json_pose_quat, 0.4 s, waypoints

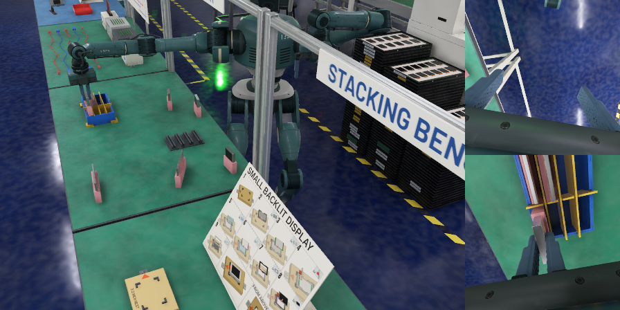R 177 -801 125, 0 1 -100, -37 93 1, 11. L 395 132 312, 0 0 -100, 0 100 0, 110. Base. Camera 1918 -216 960, -83 3 -55, 3 100 0
{"right": {"position": [0.177, -0.801, 0.125], "rotation": [0.001, 0.187, -0.982, -0.006], "gripper": 0.011}, "left": {"position": [0.395, 0.132, 0.312], "rotation": [0.000, -0.001, 1.000, 0.000], "gripper": 0.110}, "base": [0.000, 0.000, 0.000]}

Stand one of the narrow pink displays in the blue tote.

{"right": {"position": [0.177, -0.800, 0.114], "rotation": [0.001, 0.187, -0.982, -0.005], "gripper": 0.008}}
